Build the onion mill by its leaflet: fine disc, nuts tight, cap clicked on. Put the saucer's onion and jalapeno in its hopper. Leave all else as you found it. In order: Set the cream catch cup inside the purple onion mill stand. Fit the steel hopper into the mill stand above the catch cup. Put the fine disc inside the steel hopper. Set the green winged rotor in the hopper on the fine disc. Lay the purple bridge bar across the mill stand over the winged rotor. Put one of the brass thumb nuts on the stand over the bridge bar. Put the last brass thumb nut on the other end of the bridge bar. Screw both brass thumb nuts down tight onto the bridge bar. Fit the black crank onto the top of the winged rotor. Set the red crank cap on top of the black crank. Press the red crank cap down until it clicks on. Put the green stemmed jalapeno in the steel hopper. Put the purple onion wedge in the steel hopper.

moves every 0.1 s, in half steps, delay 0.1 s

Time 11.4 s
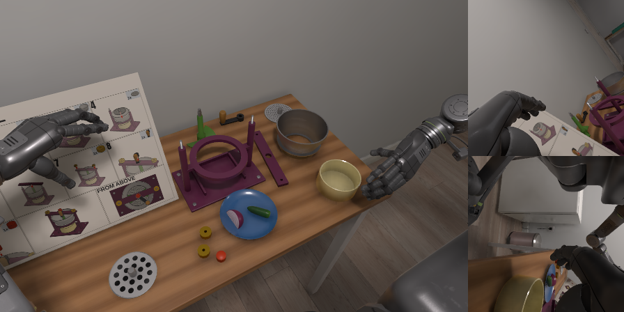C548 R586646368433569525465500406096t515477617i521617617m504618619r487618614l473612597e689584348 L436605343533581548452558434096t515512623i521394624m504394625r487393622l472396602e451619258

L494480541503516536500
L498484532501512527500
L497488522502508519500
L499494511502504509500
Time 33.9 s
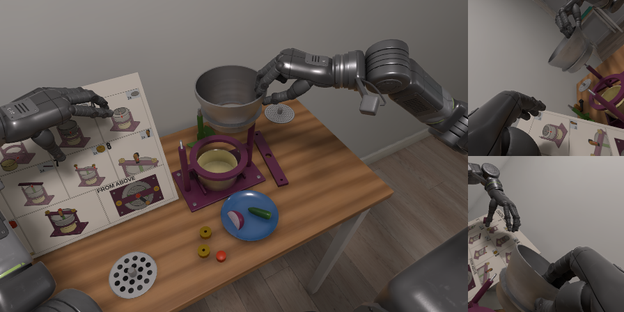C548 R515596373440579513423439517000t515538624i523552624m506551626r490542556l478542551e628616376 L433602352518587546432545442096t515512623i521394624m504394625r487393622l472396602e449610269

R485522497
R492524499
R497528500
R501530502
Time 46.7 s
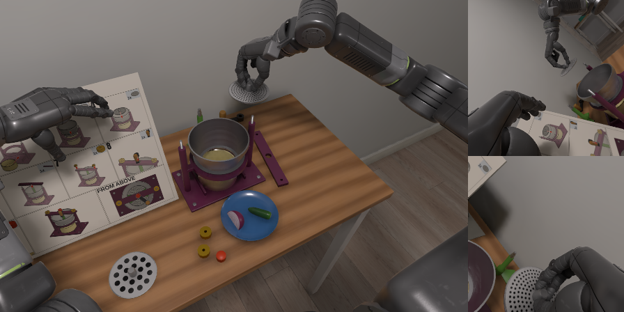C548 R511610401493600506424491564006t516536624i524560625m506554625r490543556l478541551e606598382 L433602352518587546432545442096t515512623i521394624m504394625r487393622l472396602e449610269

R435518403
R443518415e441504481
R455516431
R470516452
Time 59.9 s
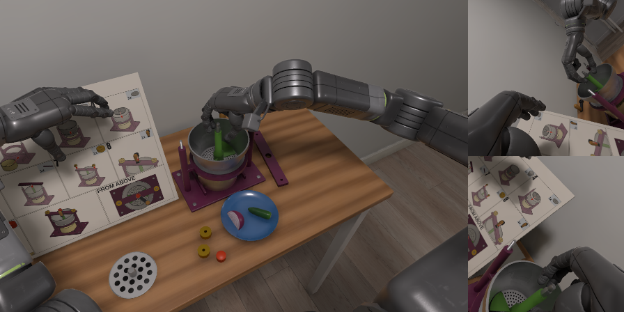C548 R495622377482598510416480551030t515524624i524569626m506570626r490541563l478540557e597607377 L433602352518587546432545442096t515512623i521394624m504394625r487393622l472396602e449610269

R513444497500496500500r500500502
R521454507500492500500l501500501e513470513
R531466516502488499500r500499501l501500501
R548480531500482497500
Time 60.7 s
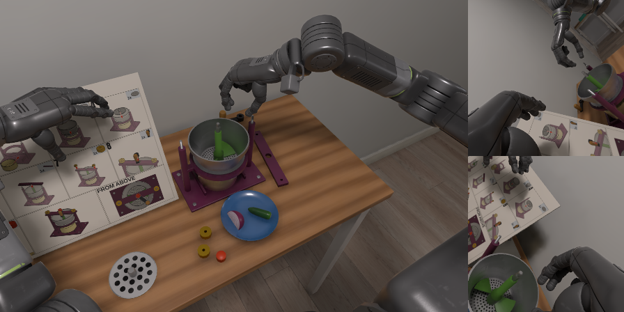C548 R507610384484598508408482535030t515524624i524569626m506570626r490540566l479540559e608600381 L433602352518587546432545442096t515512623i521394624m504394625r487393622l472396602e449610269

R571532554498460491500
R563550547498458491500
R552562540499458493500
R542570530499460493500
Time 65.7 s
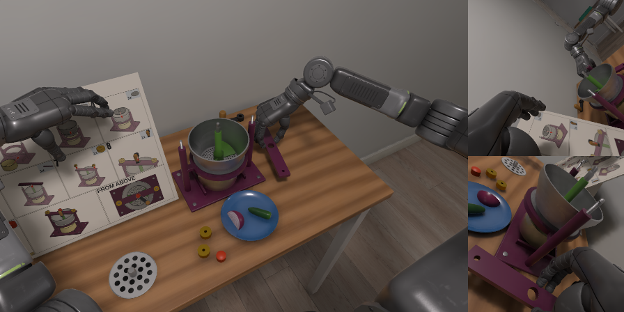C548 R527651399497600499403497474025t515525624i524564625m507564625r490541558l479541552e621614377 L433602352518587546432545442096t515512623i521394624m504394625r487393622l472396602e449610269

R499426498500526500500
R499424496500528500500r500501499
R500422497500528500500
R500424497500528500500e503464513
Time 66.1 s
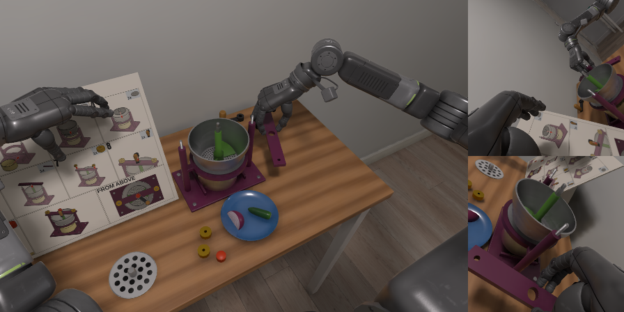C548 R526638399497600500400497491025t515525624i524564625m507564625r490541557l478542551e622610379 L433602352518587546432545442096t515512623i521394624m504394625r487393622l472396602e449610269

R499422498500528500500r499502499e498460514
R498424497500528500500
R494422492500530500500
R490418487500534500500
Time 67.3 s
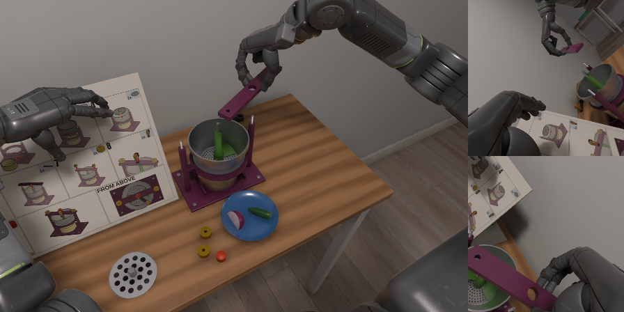C548 R512597388498600502419497559025t516525624i524564626m507564625r490543555l478542551e603586383 L433602352518587546432545442096t515512623i521394624m504394625r487393622l472396602e449610269

R447530466500542500500
R453540471500540500500e437498476
R465542479501534502500e458488482
R477538487501526502500e476488489
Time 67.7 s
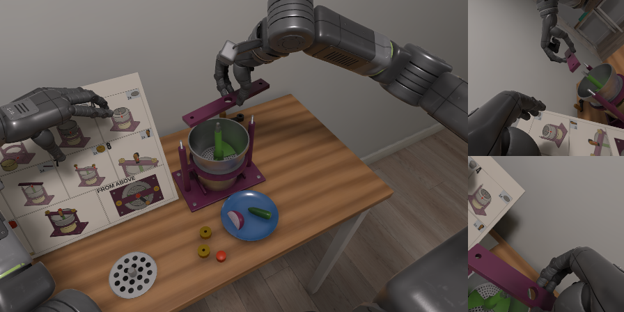C548 R501602381499600502439498579025t516525624i524564626m507564625r490543555l478542551e588585378 L433602352518587546432545442096t515512623i521394624m504394625r487393622l472396602e449610269

R488534494498518501500
R495532497498510501500
R500528497
R502520499
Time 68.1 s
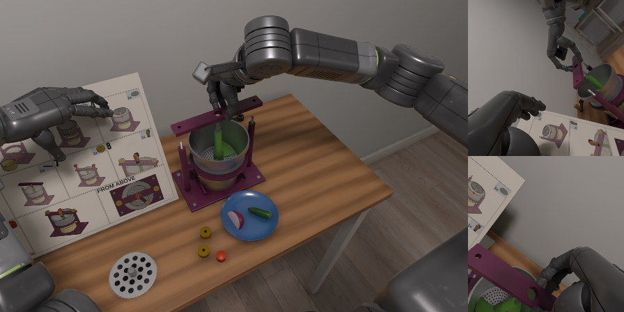C548 R497609380498600502451497587025t516525624i524564626m507564625r490543555l478542551e584584376 L433602352518587546432545442096t515512623i521394624m504394625r487393622l472396602e449610269

R504510499
R503504498
hold
hold
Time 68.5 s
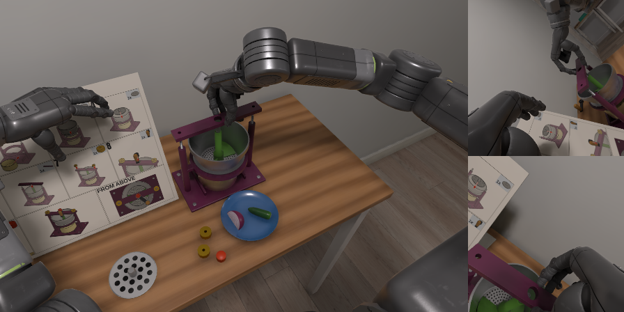C548 R497613380498600502451497587025t516525624i524564626m507564625r490543555l478542551e585586376 L433602352518587546432545442096t515512623i521394624m504394625r487393622l472396602e449610269

R503496500
hold
R504494499500500503500
R504494499499500506500
R504498499
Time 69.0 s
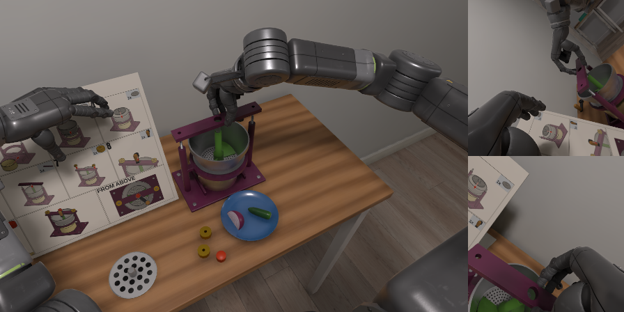C548 R497613380497600502451497587025t516525624i524564626m507564625r490543555l478542551e585586376 L433602352518587546432545442096t515512623i521394624m504394625r487393622l472396602e449610269

R504506499
R503510498498500501500
R502510499
R502508499
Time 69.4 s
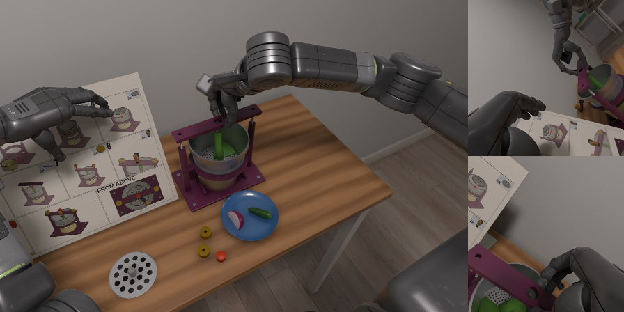C548 R497614379496600501451497587025t516525624i524564626m507564625r490543555l478542551e586588377 L433602352518587546432545442096t515512623i521394624m504394625r487393622l472396602e449610269

R503510500
R504510499
R504510499
R503510498t501518495i498490497
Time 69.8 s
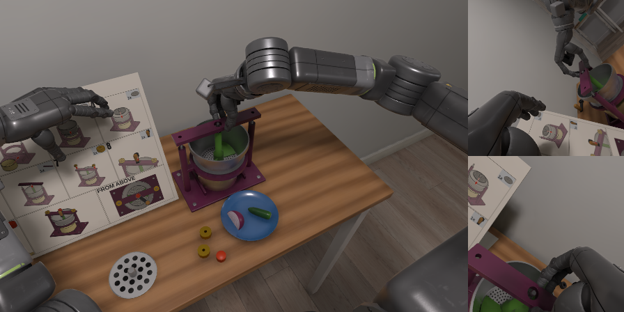C548 R497617379496600501451497587025t516525624i524564626m507564625r490543555l478542551e586589377 L433602352518587546432545442096t515512623i521394624m504394625r487393622l472396602e449610269

R502510499
R503510500
R503510500
R504510499
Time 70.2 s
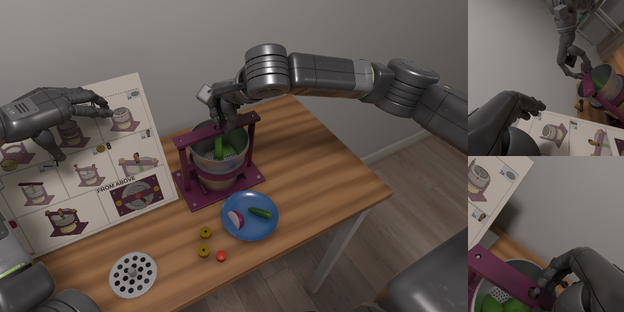C548 R497619379496600501451497587025t516525624i524564626m507564625r490543555l478542551e586591377 L433602352518587546432545442096t515512623i521394624m504394625r487393622l472396602e449610269

R503510498
R502510499
R503508500
R503504500
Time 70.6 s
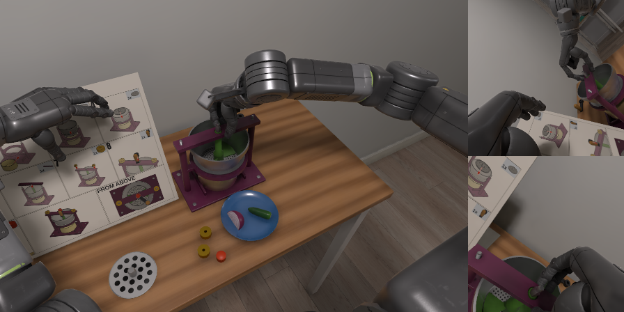C548 R497622379496600501451497587025t516525624i524564626m507564625r490543555l478542551e587592377 L433602352518587546432545442096t515512623i521394624m504394625r487393622l472396602e449610269

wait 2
Rt501512497i499493498m499495498
Rt500503500i500498500m500499500
R502498499500502500500t500499500i500501500m500501500
Rt500499500i500502500m500502500
R503498498500502500500t500499500i500502500m500502500
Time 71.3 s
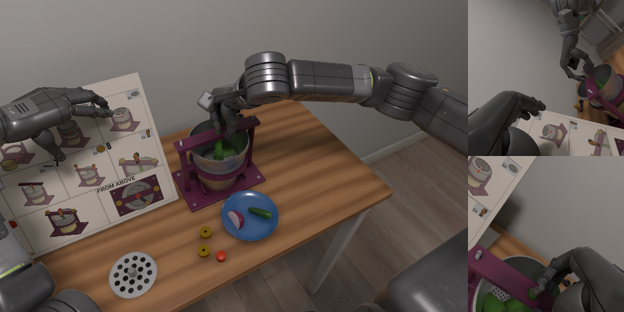C548 R497622379496600501451497587027t516523624i524565626m506565625r490543555l478542551e587593377 L433602352518587546432545442096t515512623i521394624m504394625r487393622l472396602e449610269

R504498499500502500500t500498500i500503500m500503500
R504496499t500494500i500509500m500508500r500499502l500499501
R503492500t500494500i500509500m500509500r501496503l501497503
R502480499t500497500r500499505l501498505
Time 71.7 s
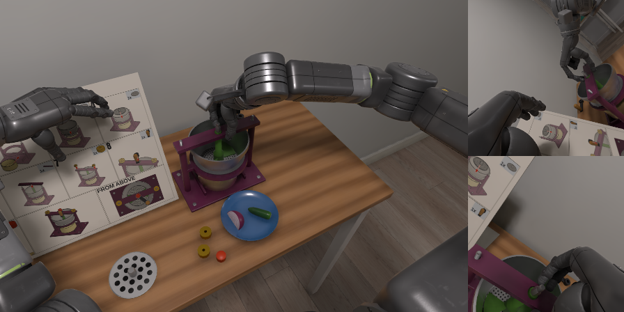C548 R497622379496600501452497588035t515520624i524570626m506570625r490543556l478541551e586593376 L433602352518587546432545442096t515512623i521394624m504394625r487393622l472396602e449610269

R502470499r500499504e496478501
R502460496500496500500r500500506l500500502
R502456493500494500500l500500502
R502462486500490500500r500499503
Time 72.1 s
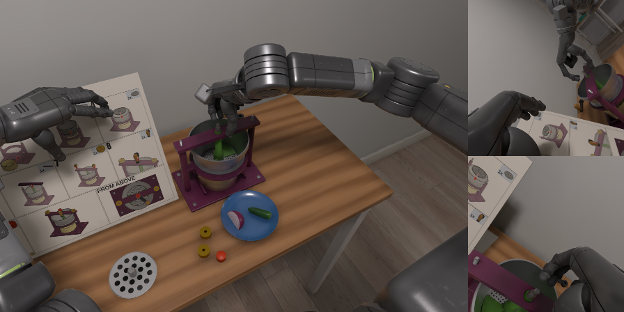C548 R497618379496600501452497588044t515517624i524576626m506576625r490540562l478539556e586589377 L433602352518587546432545442096t515512623i521394624m504394625r487393622l472396602e449610269

R499476473500488500500r500500502l500500502
R495492458500482500500
R491502443500476500500t500503500i500496500m500497500l501500502
R488514430502466499500i499497500m500498500
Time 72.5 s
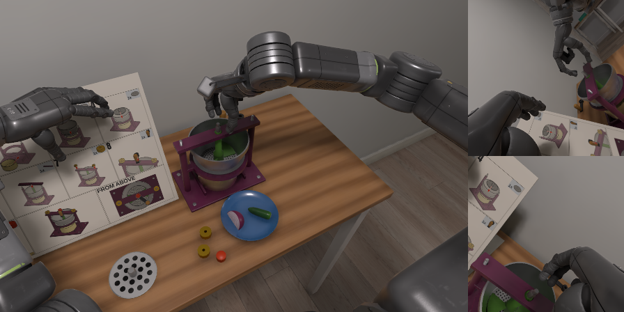C548 R496613375496600501445497583044t515517624i524576626m506576625r490540566l478539558e585587377 L433602352518587546432545442096t515512623i521394624m504394625r487393622l472396602e449610269

R486526419500460497500t500508499i499495499m500496499r500500498l501500500
R485536417500458497500t499500500i500498500m500499500r499500500l500500501
R486546419500456497500t500505499i500496499m500497499r500500499l500500499
R488550428500458497500t500499500i500501500m500499500r500500501l500500501e494526492
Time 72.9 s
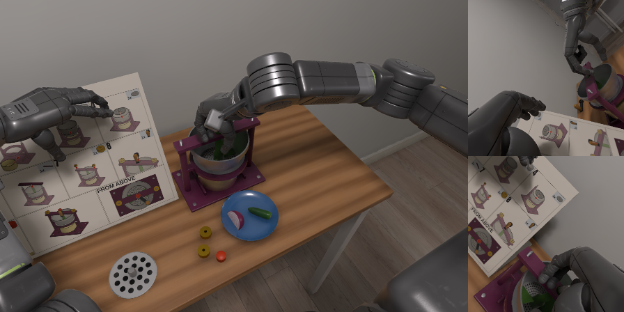C548 R493618361497600501427498568035t515522624i523571625m506573625r490540565l479539559e583591375 L433602352518587546432545442096t515512623i521394624m504394625r487393622l472396602e449610269

R489554435499460498500e494526492
R492554448499466498500t500498501
R494554454500468500500
R495552458500470500500
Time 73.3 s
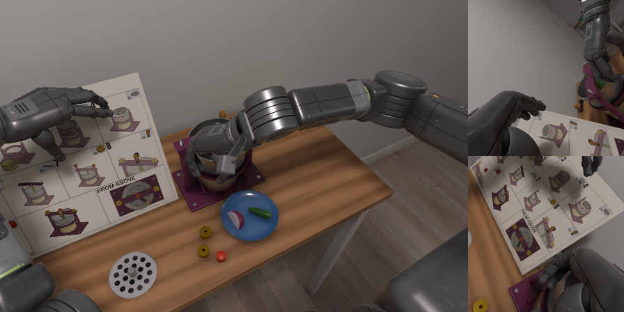C548 R490626349499600500413499549035t515522624i523572625m506572625r490540566l479539560e582596374 L433602352518587546432545442096t515512623i521394624m504394625r487393622l472396602e449610269

R494552461500472500500
R494548464499474498500
R497544467499478498500
R497538474500482500500
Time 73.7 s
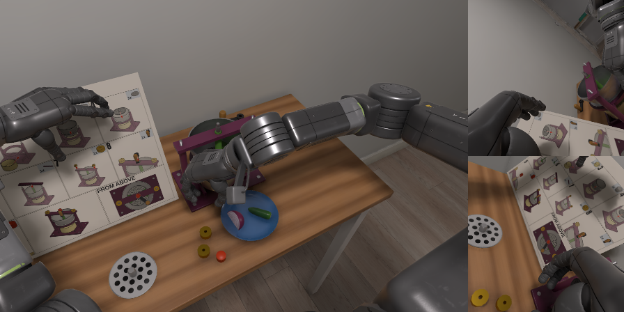C548 R489638340500600500404500529036t515521625i523572625m506572625r490540566l479539560e581602372 L433602352518587546432545442096t515512623i521394624m504394625r487393622l472396602e449610269

R498536481500486500500
R501534489
R502534493500496500500
R503528498
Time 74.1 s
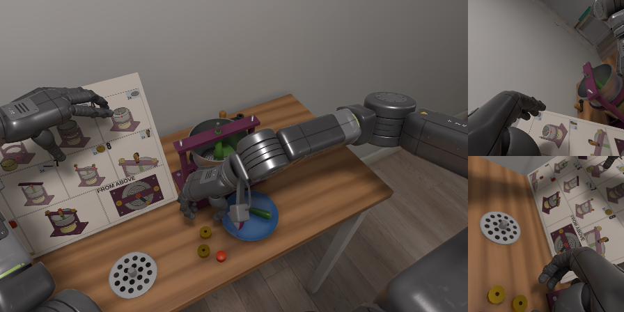C548 R488646336500600500402500519036t515521625i523572625m506572625r490540566l479539560e581606370 L433602352518587546432545442096t515512623i521394624m504394625r487393622l472396602e449610269

R503520500
R503508500
hold
hold
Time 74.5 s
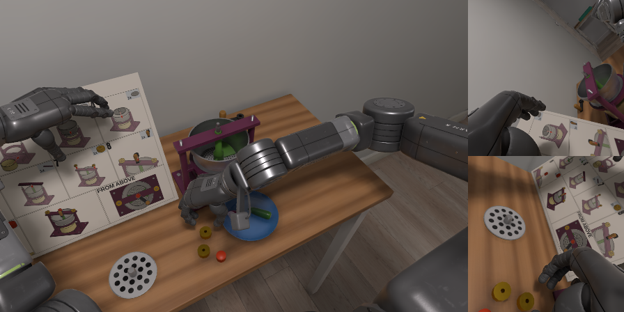C548 R488650336500600500402500518036t515521625i523572625m506572625r490540566l479539560e582609370 L433602352518587546432545442096t515512623i521394624m504394625r487393622l472396602e449610269

R502508499
R502518499e502504499
R503530498500498500500
R502534499
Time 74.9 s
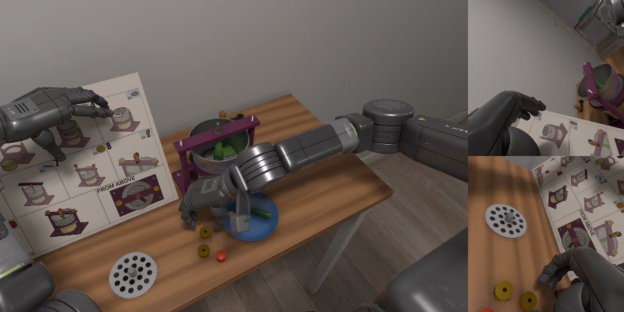C548 R488653336500600500402500518036t515521625i523572625m506572625r490540566l479539560e582609369 L433602352518587546432545442096t515512623i521394624m504394625r487393622l472396602e449610269

R504538499
R503536498t500504500i500498500m500498500
R503532500t500506500i500495500m500496500
R502524499t500506500m500496500
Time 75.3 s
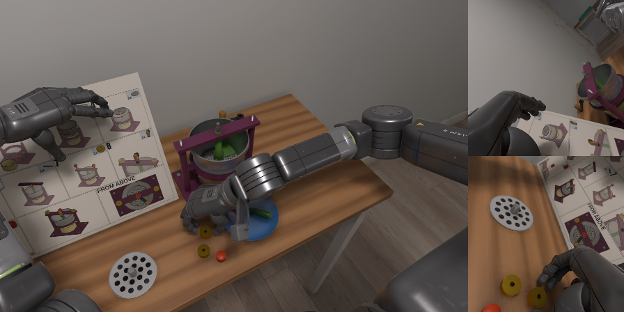C548 R488660336500600500402500517032t515523625i523571625m506571625r490540566l479539560e583612368 L433602352518587546432545442096t515512623i521394624m504394625r487393622l472396602e449610269

R502514499t500505500i500495500m500496500
Rt500505500i500495500m500496500
Rt500505500i500495500m500496500
R503500500t500501499i500501500m500496500
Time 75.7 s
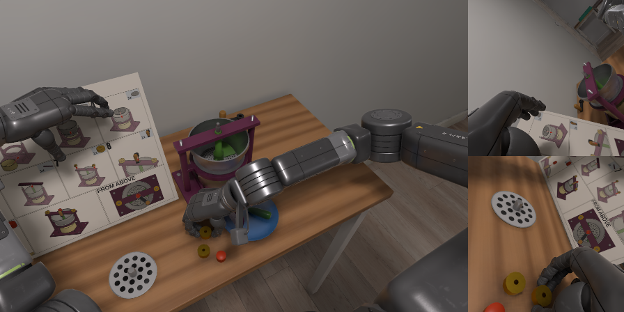C548 R488663336500600500402500517023t515528625i524566626m506566625r490540566l479539560e583614368 L433602352518587546432545442096t515512623i521394624m504394625r487393622l472396602e449610269

Rt500504499i500498500m500499500
Rt501510498i499495499m500498499r500500499l500500499
Rt501516496i499492498m500496498r500500497l501500497
R504496499t501518495i499491497m500493497
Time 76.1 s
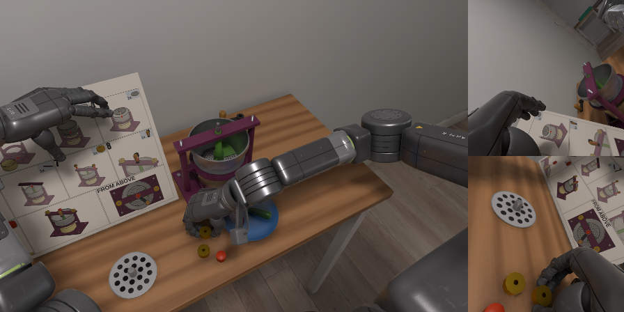C548 R488663336500600500402500517021t515529625i524565626m506565625r490540566l479539559e583614368 L433602352518587546432545442096t515512623i521394624m504394625r487393622l472396602e449610269

R503488500r500500497l501500497
R503474500t502517495i499490497r500500497l501500497
R501456502m499493497r500500497
R501446504r500500497l500500498
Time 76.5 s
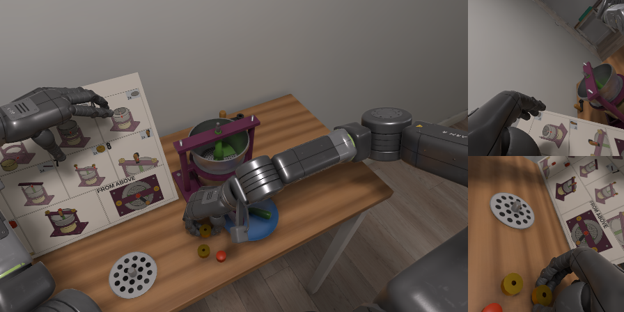C548 R488660336500600500402500518019t514530625i525564625m507564625r490540561l479539555e583614368 L433602352518587546432545442096t515512623i521394624m504394625r487393622l472396602e449610269

R497442510e493466511
R494438518r500501497l500500498e492460512
R490430526e492456512
R489422532e492454512
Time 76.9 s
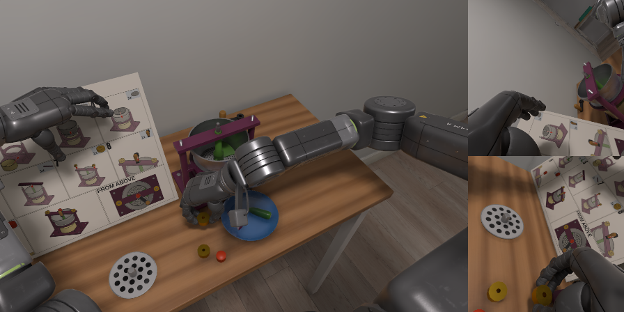C548 R487649338500600500402500518019t514530625i525564625m506564625r490540558l479539553e582608370 L433602352518587546432545442096t515512623i521394624m504394625r487393622l472396602e449610269

R488414533t503517495r499501499l500501499e490452510
R484408541e489448509
R479404550e487444506
R474402564i498491497r500501499l500501499e484442502
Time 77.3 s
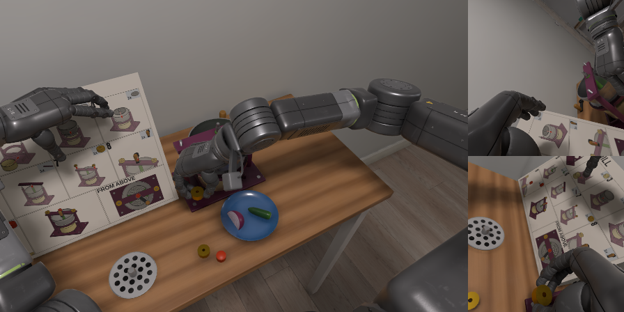C548 R484633346500600500402500517019t515530625i525564625m506564625r490541557l478540552e580599372 L433602352518587546432545442096t515512623i521394624m504394625r487393622l472396602e449610269

R470404575e482442499
R468414579e477448493
R471430572e477456490
R478456556
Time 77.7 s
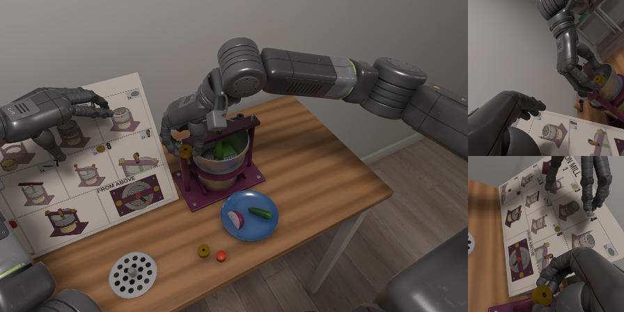C548 R478617360501600500402501517019t515530625i524565625m506564625r490542556l478541551e577588372 L433602352518587546432545442096t515512623i521394624m504394625r487393622l472396602e449610269

R486482537
R495502519
R501514507
R503516500
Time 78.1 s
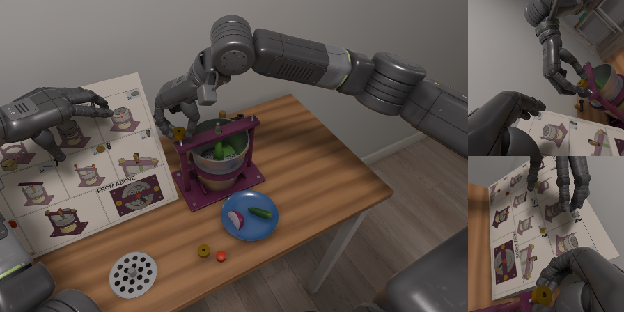C548 R475614366500600500402500517019t515530625i524565625m506564625r490542556l478541551e574584371 L433602352518587546432545442096t515512623i521394624m504394625r487393622l472396602e449610269

hold
hold
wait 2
R503502500498502501500
R503506500
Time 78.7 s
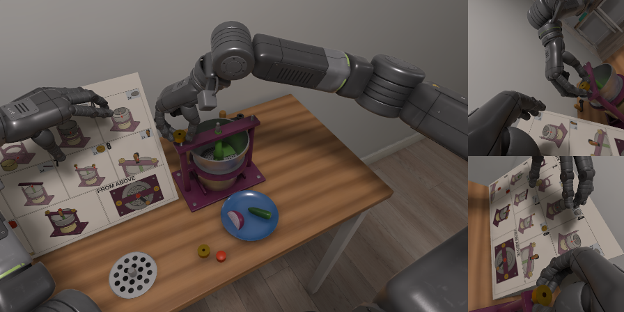C548 R474616366500600500402500518019t515530625i524565625m506564625r490542556l478541551e575586371 L433602352518587546432545442096t515512623i521394624m504394625r487393622l472396602e449610269

R504508499
R503510498498500501500
R503512498
R504510499
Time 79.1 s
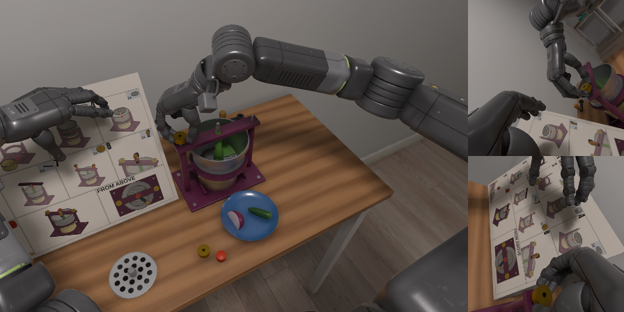C548 R475617367500600499402500518019t515530625i524565625m506564625r490542556l478541551e575587371 L433602352518587546432545442096t515512623i521394624m504394625r487393622l472396602e449610269

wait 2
R502498499
hold
Rt501510498i499494499m500496499
Rt500502500i500499500m500499500
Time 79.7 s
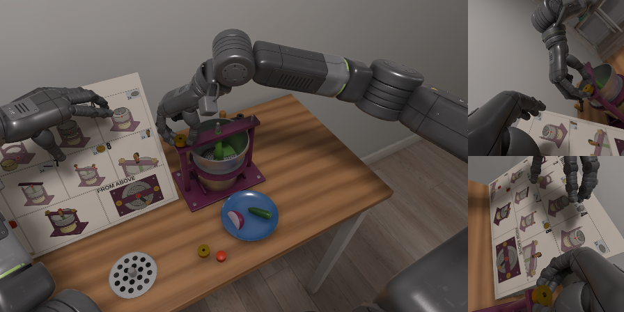C548 R475619366499600499402500518020t515530625i524565625m506564625r490542556l478541551e575588371 L433602352518587546432545442096t515512623i521394624m504394625r487393622l472396602e449610269

R503498500500502500500t500499500i500501500m500501500
R503498500500504500500t500499500i500502500m500502500
R504494499t500499500i500502500m500502500
R503486498t500498500i500503500m500503500
R503474498500498500500t500493499i500506500m500506500r500499502l500499501
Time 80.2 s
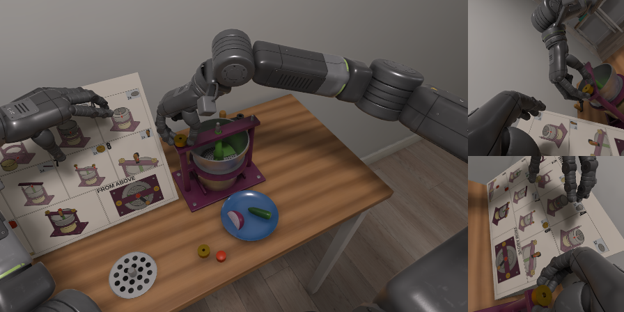C548 R475619366500600499402500520024t515527625i524567626m506566625r490542556l478541551e575588371 L433602352518587546432545442096t515512623i521394624m504394625r487393622l472396602e449610269

R505456496500496500500t500494499i500504500m500505500r500499504l500499503
R507454489500490500500
R512478473500482500500i499501500r500499506l501499506
R516512456500472500500
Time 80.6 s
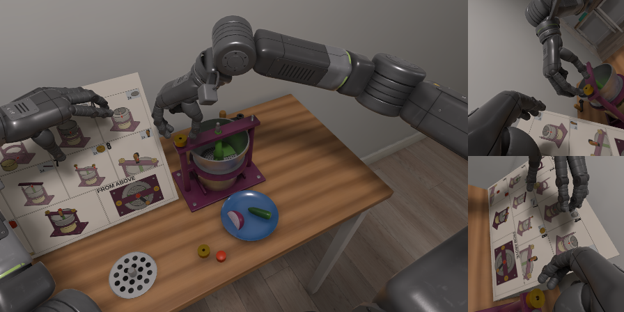C548 R475613366500600499402500518035t515522624i524572626m506572625r490541559l478540553e575585371 L433602352518587546432545442096t515512623i521394624m504394625r487393622l472396602e449610269

R521540440500464500500r500500505
R523554433500460500500r500500502l500500502e512540503
R524560427500458500500e513542500
R525560426501456502500r500500501e509542498
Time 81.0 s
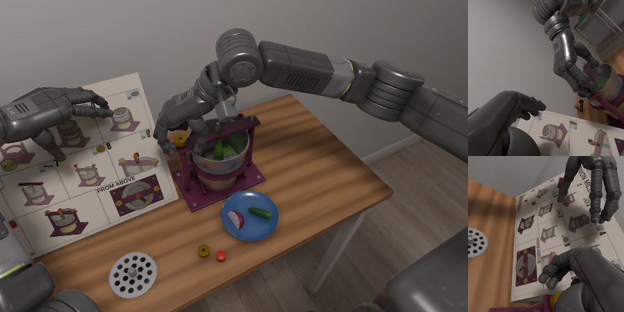C548 R478618356500600499400500496036t515521624i523572626m506572625r490540565l479539559e577590372 L433602352518587546432545442096t515512623i521394624m504394625r487393622l472396602e449610269

R525560426500456500500
R525560426500456500500
R525560426500456500500
R525558429500456500500
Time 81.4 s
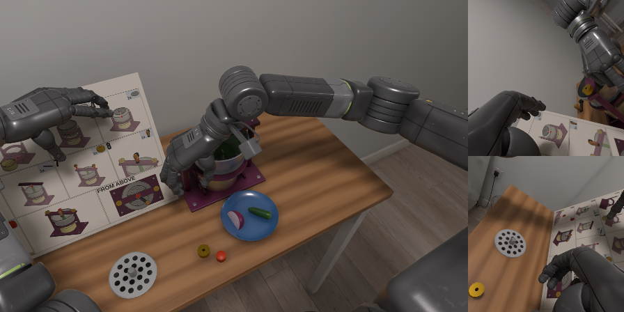C548 R482628344500600500404500471036t515521624i523572626m506572625r490540566l478539559e578598371 L433602352518587546432545442096t515512623i521394624m504394625r487393622l472396602e449610269

R525556432500458500500
R523554438500462500500
R517548453498472501500
R512544470500482500500
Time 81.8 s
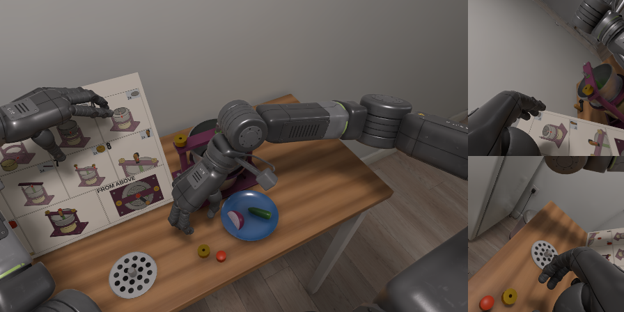C548 R486641329500600500418500442036t515521624i523572626m506572625r490540566l478539559e578606368 L433602352518587546432545442096t515512623i521394624m504394625r487393622l472396602e449610269

R507540487
R503532495
R502518499
hold
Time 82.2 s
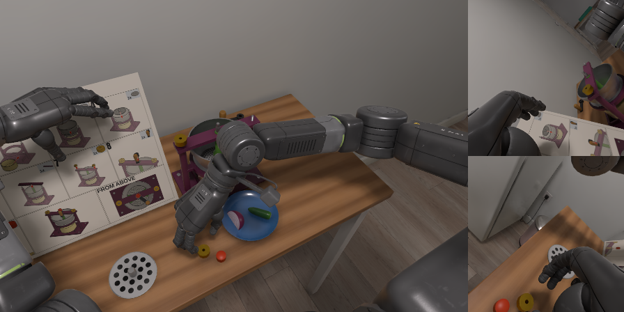C548 R488650325500600500423500436036t515521624i523572626m506572625r490540566l478539559e578611366 L433602352518587546432545442096t515512623i521394624m504394625r487393622l472396602e449610269

hold
R503508500
R503518500
R506530501
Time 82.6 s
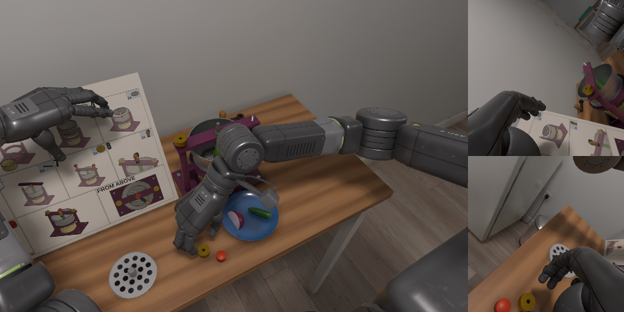C548 R487651325500600500423500436036t515521624i523572626m506572625r490540566l478539559e578611366 L433602352518587546432545442096t515512623i521394624m504394625r487393622l472396602e449610269

R504534502498500501500
R503536500e503514495
R502536499t500502501i500497500m501498501
R503532498t500504501i500494500m501496501
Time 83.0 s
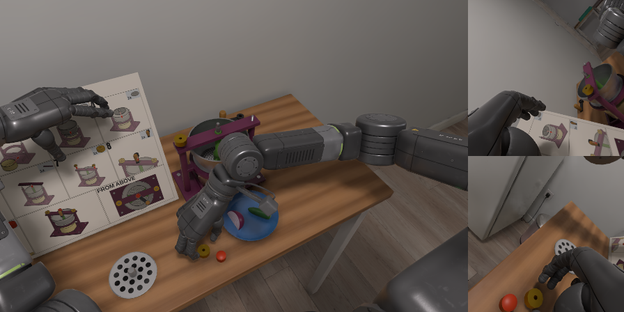C548 R488657325500600499423500436036t515521624i523572626m506572625r490540566l478539559e579615365 L433602352518587546432545442096t515512623i521394624m504394625r487393622l472396602e449610269

R502526499t500505500m500495500
Rt500506500i500494500m500494500
R502504499t500506500i500494500m500494500
R504500499t500506500i500494500m500494500
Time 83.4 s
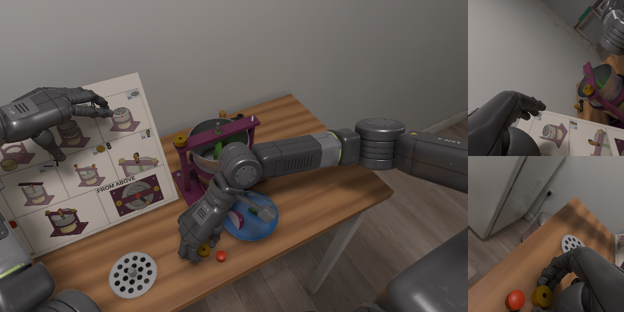C548 R487663325500600499423500436026t515525625i523566626m506566626r490540566l478539559e579617364 L433602352518587546432545442096t515512623i521394624m504394625r487393622l472396602e449610269

Rt500501499i500499499m500497499
Rt501508498i500497499m500497499r500500499
Rt502514496i499494498m500495497r500500497l501500498
Rt502519495i499492498m499493497
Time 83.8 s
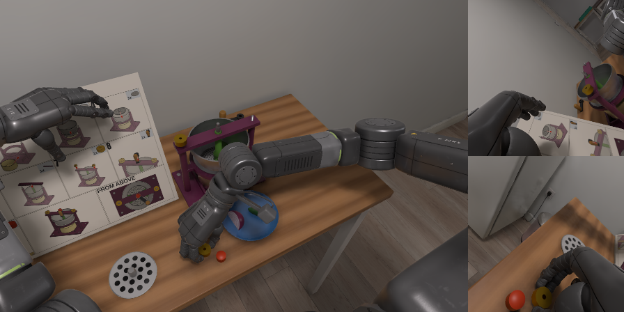C548 R488663325500600500423500436021t514527625i524563626m507563626r490540566l478539559e579617364 L433602352518587546432545442096t515512623i521394624m504394625r487393622l472396602e449610269

Rr500500497l501501497
Ri499492497m500493497r500500497 Li501500500r500508501l500501501
Rr500500497l501500498 Li502500500m501500500r500538496l502520507
Rr500500497l500500498 Lm502500500r502562471l505552498
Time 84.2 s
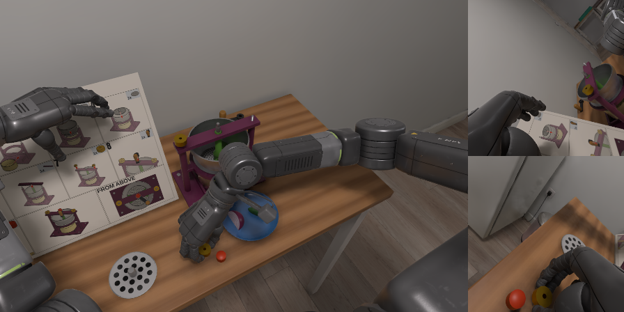C548 R488663325500600500423500436020t515528624i524563625m506563625r490540562l479540556e579617364 L433602352518587546432545442096t515512623i522395624m504394625r487400622l472397603e449610269

Li502500500r503551451l507561471
Ri498492498r500501497l500500498 Lr503523453l505538452
Ll502511465
Rr500501498l500501498 Ll500499484
